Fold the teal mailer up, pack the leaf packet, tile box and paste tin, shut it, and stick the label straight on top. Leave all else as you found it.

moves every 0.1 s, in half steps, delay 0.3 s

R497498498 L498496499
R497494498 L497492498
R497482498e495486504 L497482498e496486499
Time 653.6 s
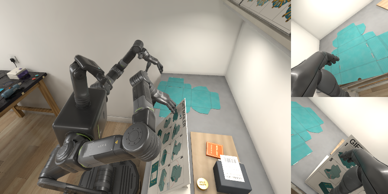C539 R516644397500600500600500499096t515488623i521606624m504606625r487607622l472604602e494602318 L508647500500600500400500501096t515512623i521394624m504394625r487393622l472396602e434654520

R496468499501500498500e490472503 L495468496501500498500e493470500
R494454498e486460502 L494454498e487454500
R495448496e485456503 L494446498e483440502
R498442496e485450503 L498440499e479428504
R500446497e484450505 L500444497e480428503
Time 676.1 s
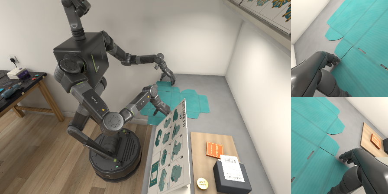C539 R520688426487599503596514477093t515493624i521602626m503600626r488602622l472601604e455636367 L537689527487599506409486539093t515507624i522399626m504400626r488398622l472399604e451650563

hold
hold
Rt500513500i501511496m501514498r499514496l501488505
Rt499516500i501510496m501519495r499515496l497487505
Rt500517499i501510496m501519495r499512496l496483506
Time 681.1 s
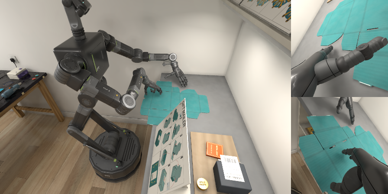C539 R501689490489599496595511528096t515513624i523622616m504636616r486621616l480536556e465642405 L560697537496600506445493583096t623481541i527355595m504347602r482355597l461375583e475637553

R496514498505500488500
R494514498503500482500i501505497
R494514498499500476500i502507495
R494516498498500474500t501502501i502507495m499500500r500499501
R494516498496500472500t502503500i500501499
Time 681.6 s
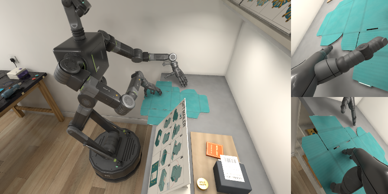C539 R501695491498600499596503528096t515513624i523622616m504636616r486621616l479538555e464643407 L560697536496600506445493583096t623481541i527355595m504347602r482355597l461375583e475637553

R494516498496500474500t503503500i499498501
R496514498496500476500t503504500i499497502e494508508
R498510498497500484500
hold
hold
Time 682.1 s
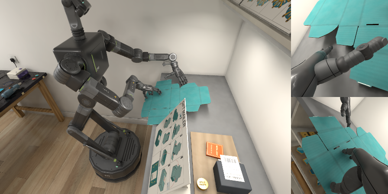C539 R501698492521598497594481528096t516514624i523623616m504637616r486621616l479538555e460647407 L560697537496600506445493583096t623481541i527355595m504347602r482355597l461375583e475637553

hold
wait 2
L503508480490504493500
L508518462481510489500
L511524451477512487500
L513520449477510487500
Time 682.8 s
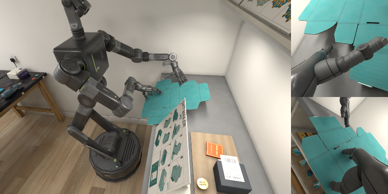C539 R501699492526596496593476529096t517515625i523622616m503637616r486621616l479538555e460648407 L560697537496600506445493583096t623481541i527355595m504347602r482355597l461375583e475637553

L507518448481508489500
L505514450485508491500
L503508452488506493500
R500500496500500504500 L501506454490506493500
R500496496501500512500 L498502470
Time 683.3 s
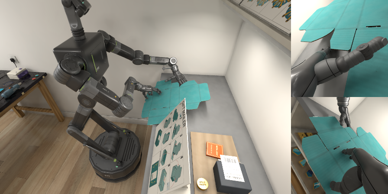C539 R501699492526596496593476529096t517515625i523622616m503637616r486621616l479538555e460648407 L563702525506599488453513587096t623481541i527355595m504347602r482355597l461375583e478639546

R502490496503500520500
R502488496504500526500
R502488496504500528500
R502488496502500530500t496496500m502500500r501500500
R500492496502500532500r501500499 Lm501499500
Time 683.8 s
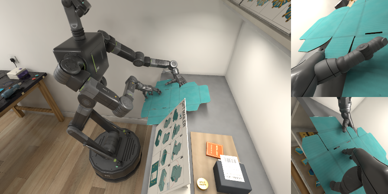C539 R501698492520598497594482528096t517516625i523622616m503637616r485621616l479538555e461647407 L564704516509598481457521588096t623481541i527355595m504347602r482355597l461375583e479640541

R496498498500500530500t498497500m503500501r502500499 Lm502501502
R494504500497500522500m503499502r502499500 Li501499499m502501502
R494508500497500516500t501501500m504496503r502497502 Li502496494m500500501
Ri500503498m505492505r501495503 Li502495493m499499499
Ri501507495m506489506r500494504 Li503495493m499499499
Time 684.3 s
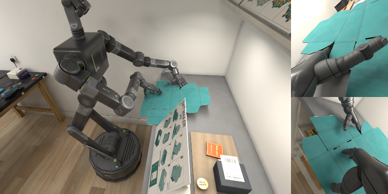C539 R501695492498600499596502528096t514512625i523623616m503638614r486622615l479538555e463644407 L563704516509598481457521588096t623481541i526355596m505347602r482355597l461375583e479640541

Ri500503498m506488507r499493505 L500496498i502496493m499497496
Ri500499500m506487507r498493505 Li501496493
Rm505486508r498493504 L498484496500504500500i500496493m500498497
Rm503487507r498493502 L496460496500510500500i499496493m500498497
Ri500502499m501489507r498499499 L494442498500516500500i498496493
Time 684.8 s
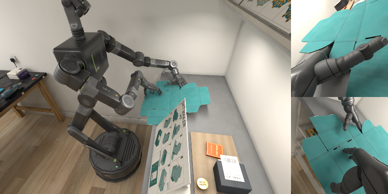C539 R501694492496600498596504527096t515513625i523626613m505637615r487621617l479538555e464644408 L563704516509598481457521588096t623481541i528352591m504346602r482355597l461375583e479640541

Rm500490506r498502497 L494434502500522500500i498496493m500497496
Rm500491506r500505496 L490436507500528500500
Rm500491506r501503498 L481440511498532500500
Rr502501501 L469448512498534500500i502496493
Rm502491506 L459460513498538502500i505496493
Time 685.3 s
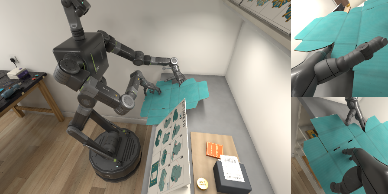C539 R500693492498600499596502527096t515514625i523623616m504636616r484619617l479538555e464644407 L562695517507598481466520592096t623481541i526352590m504347603r482355597l461375583e479638544

R501524490m503491506r501499501 L453476513500536502500i508497494
Rm504491506 L449492511500534502500i509498495
Rm505491506 L445508511500526500500i508499497
Rm505491506 L447518509498518500500i506499498
Rm504490506 L455524507498512500500i504499497
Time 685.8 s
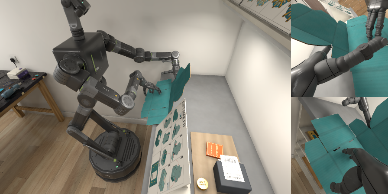C539 R500693493499600499596501528096t515513625i523624615m503636616r486622616l479538555e463644407 L554684520502598480494520598096t623481541i527350588m504346602r482355597l461375583e480634548

Rm502490505 L468526506498508500500i501499499
Rm500491505 L476524503500506500500i497504505
Rt500500499m498491504 L482524501500504500500i495511514
Rt500501499m497491504r499499501 L484522501500504500500i495512515
Ri501501499m496491504 L484524501i498512513
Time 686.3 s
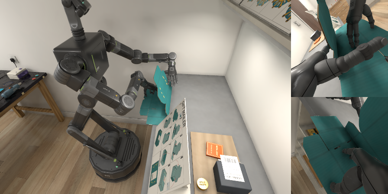C539 R501694492496600499596504527096t515513625i523624615m506637616r486621616l479538555e464644407 L543689522498598479508521597096t623481541i530350587m504346602r482355597l461375583e474640552

Ri501503498m496491506 L488518501502504500500i501512512
Ri502506495m496492506r500498501 L494510502i506510510
Li509507507
Rt501499501i500498501m502501500r502499500 Li513504504
Rt501499502i499497502m503501500r503498500 Li513502501
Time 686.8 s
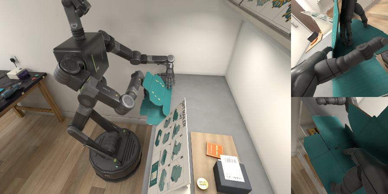C539 R500694492494600498596506528096t515514624i523625614m503636615r485622616l479538555e464644408 L539694523497598478511522597096t623481541i523359599m504346602r482355597l461375583e472642552

Rt501498502m504500500r504498500 L496504500i514500499
Ri499504497m503499501r503497501 Li512499497
R496510496498500506500t501498500i499507495m502498501 Li510499497
Rt500498500i498507495m501497502r500498502 Li507496493
Rt498499500i500498501m498499501r497500501 L496498498i504497495
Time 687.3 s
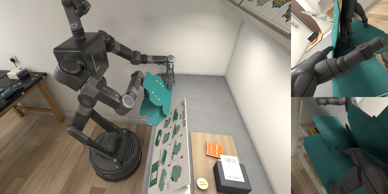C539 R500694492494600498596506528096t515513625i524623615m505637615r487621615l479538555e464644407 L539694523497598478510522597096t623481541i528357598m504346602r482355597l461375583e472642552

Rt498499500m497499501r496500501 L508478497502500498500i500500499
Rm497498502r495500501 L522458493502498498500i496505506
Rr496498501 L537450490500494496500i493508510
R499510492m501496503r498497502 L545456489500492498500i492508510
Rt499498500i501496503m503495503r500497501 L553468487500484500500i495506508
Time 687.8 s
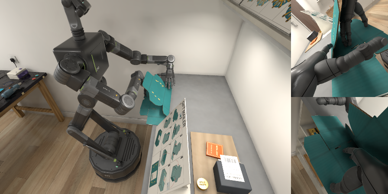C539 R500695492495600498596506528096t514512625i523625614m503637615r486622616l479538555e464644408 L539694523497598479509521597096t623481541i531353591m504346601r482355597l461375583e472641552

L557482488502478500500i499503504
L555496487502470500500i505498498
Ri499502499m501500500r502500500 L548502495506466498500i506495494
Ri499505496m501501500r502501499 L535496518516472501500i508495494
Ri498507495m502501500r503501499 L519484541526478504500i503495494
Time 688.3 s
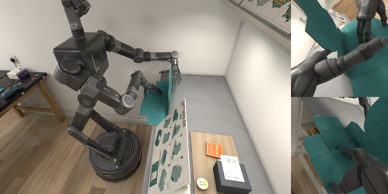C539 R500694492495600498596506528096t514511625i524623616m503636616r485621616l479538555e464644408 L551685521500598479499521598096t623481541i521362603m504346601r482355597l461375583e480635548

Ri498507495m502499501r502500500 L507478553528478506500i500495493e488490535
Rt498498500i499507495m502497502r501499501 L493482552526474506500i498495493
Rt497498500i501498501m501496502r499497502 L477486545518468505500
L464490536512466503500
L450494527504464500500
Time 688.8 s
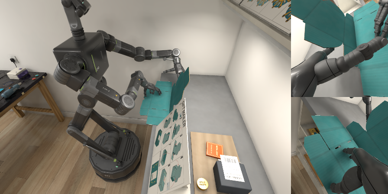C539 R500695492494600498596506528096t514512625i522628612m505638615r487622615l479538555e464644408 L559683527501600494475506597096t623481541i528358599m504346601r482355597l461375583e480632550

Rt501499500i501500500m499499501r498499501 L441500518498464498500
Rt504498500i502504497m499499502r497498501 L429506510492464496500
Rt506498501i503507495m498498503 L420512501489466491500
Rt506498500m499497503r497497501 L412516493485468487500
Rt504499500i501504497m500496503 L409518486483470485500
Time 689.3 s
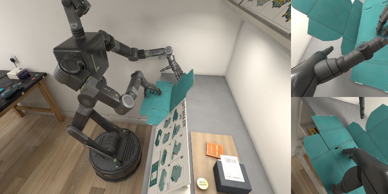C539 R500695492495600498596506528096t512510625i523624615m504637615r487621616l479538555e464644408 L550681536499600503448497585096t623481541i527357597m504345601r482355597l461375583e465640564

Rt501499500i499496503m501494504r500496502 L403520482481474483500
L403520478479480483500
L435514484487490487500
hold
R498510494
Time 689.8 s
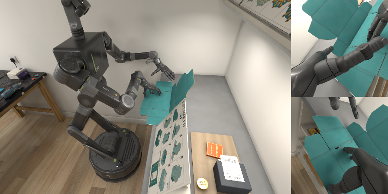C539 R500695492495600498596506528096t517508626i525629611m503638616r484621616l479538555e464644407 L528685534512599491427515567096t623481541i527357597m504345601r482355597l461375583e432649574

hold
L502500498500500502500
hold
hold
Lm500499499
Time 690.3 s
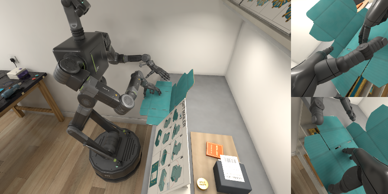C539 R500694492495600498596506528096t517507626i524625614m504637616r485620616l479538555e464644408 L520687532518597486425523562096t623481541i527357597m504345601r482355597l461375583e421651573

hold
L502500498
L502502498
Lm500501500
L500500498
Lm500502502
Lm500501501
Lt495514518m500514513r503513513l505508509
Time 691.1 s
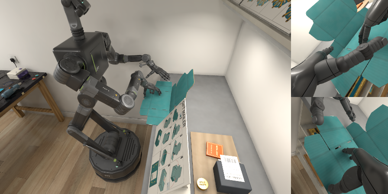C539 R500694492495600498596506528096t517507626i524625614m504637616r485620616l479538555e464644408 L520687532518597486425523562096t623481541i527357597m504345600r482355597l461375583e421651573

Lt494515520m500515514r504515513l506507509
Lt493513519m499516513r503515512
Lt491509517m499518511r501517510l502511510
Lt490508517m498518510r498518509l496514510
Lt489507515m498519508r495518508l497514510
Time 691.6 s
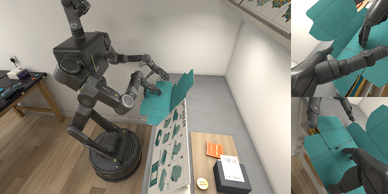C539 R500694492495600498596506528096t517507626i524625614m504637616r485620616l479538555e464644408 L520687532518597486425523562096t619492556i527357597m504357612r485366608l465381590e421651573

Lt488507515m500519507r496519506l499515508
Lt489505512m502520505r499519504l500516507
Lt491504510m502520504r502519503l501516506
Lt491504509m501520502r503519501l502516504
Lt490504509m501520500r503518500l504516503
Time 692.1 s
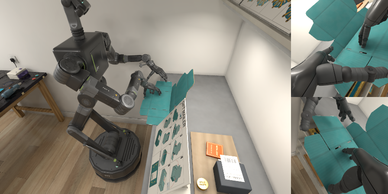C539 R500694492495600498596506528096t517507626i524625614m504637616r485620616l479538555e464644408 L520687532517597486425523562096t603505582i527356597m502387627r481394622l464400605e421651573

Lt486504511m500520499r502518498l505516501
Lt484504511m500519497r502518497l506515500
Rt497500500i499499501m500499500r501501500 L494500498t483503511m500519496r502517495l506515498
R498502494t499500500i500499500r501500500 L458506497500502500500t482503510m501518494r502517494l506515497
R500492492498500508500t500499500i500501500m500500501r500499500 L420512497502504500500t481502509m501517493r502516493l506514496
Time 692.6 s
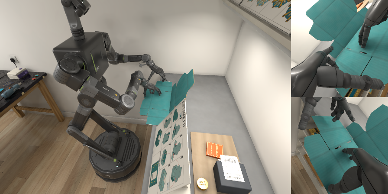C539 R500694492495600498596506528096t517507626i524625614m504637616r485620616l479538555e464644408 L520687532518597486425523562096t586513599i527356597m504420631r485425624l467428612e421651573

R509476479497500514500t501498500m500499501l499500501e518480493 L394516495502506502500t481502507m500517491r502515492l506514494e403484508
R520462465495500522500i500501500 L392514493500506502500t481501506m500516490r502514490l505513493e402480502
R533454448492500530500t500495500i500497502m500494503r500498501l500498508 L392518491500506502500t479501505m500514489r502513489l505513492e400476498
R542454436490498535500t499489499i498488507m500484507r501493503l500505535 L397522488500506500500t478500504m500513488r502512489l505511492e402472492
R547454429490498539500t498488499i498484509m500482508r502489504l497523547 L399534480500504498500t479499503m500512487r502511488l504508493
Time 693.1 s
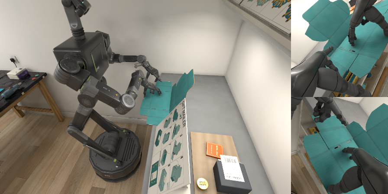C539 R500693491491600497595510528096t517506626i524625614m504638616r485620616l479538555e465642407 L507690532517598486426522564096t556517615i527356597m505450621r488453614l477452607e408649575

R546454433490498539500t499491498i498485507m500482506r502489504l495532539 L406542468496502496500t480498502m500510488r502510487l504504494
R537472450490498537500t499495499i499490504m500485503r501493502l494539519 L417552457494502496500m501506490r501508487l503502495
R530490472488498539500m500488501r500496501l496533505e526456538 L425558447492500494500m501502492r500505490l503501496
R521506491488500539500i499497501m500493500l498525498e528448558 L440560440492498494500m500500494r500502492l503501496
R518514499488500535500m500496500l500518495e522448565 L452556433492498494500m500500494r500501493l503501495
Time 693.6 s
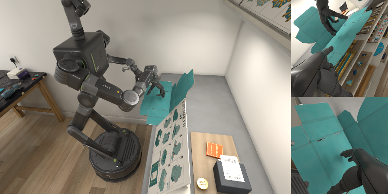C539 R509681475462592488588540527096t516493624i522610623m504617624r487609620l476557604e472632403 L481697528518597484429524566088t521517622i527356597m505472601r492472595l482469595e383643571

R512516501493500522500t500499500r500499500e513466549 L467548422494498494500m500500494r500500494l503501496
R506516498l500507497e505484522 L479540415494496494500m500499494r500500494l503500495
R502516496l499507497e502494504 L491532411494496494500m500499495r500499494l503500496
R500516496e500498502 L499528414494496494500m500499495r500499495l502500495
R500516498l499504498e500502504 L518520431m500498495r499498495l502500495
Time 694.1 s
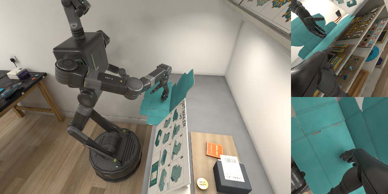C539 R514682472436574480571567522096t515491624i521604625m504604625r487605621l473596607e478621415 L467711512524595479430532564086t515516622i527356597m506474589r492476582l482473587e372644559

R500518498 L535512448498498498500m500498495r499498495l502500495
Ri501502500 L548502463m500498495r499498495l502500495e536534474
Ri501504499m500503499 L546500471m500498495r499498496l502499495e539528490
R496514496i501506498m500505499 L533498482m500498495r499497496l502499495
Ri501507498 Lm500497495r500497496l502499495
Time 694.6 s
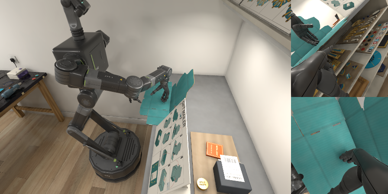C539 R514684472437575480572566523095t515490624i520600626m504601626r487604621l472602603e478620416 L469718493529593476430537560087t515516622i527356597m506471580r492474573l482473579e372653543

Ri502509497m500506499 Lm500497496r500497496l502499495
Ri502510497m500507499 Lm500497496r499497496l502499495
Ri502510496m500507499 Lm500497496r499497497l501498495
Ri502510497m500507500 Lm500497496r499496497l501498496
Rm500508500 Lm500496496r499496497l501498496
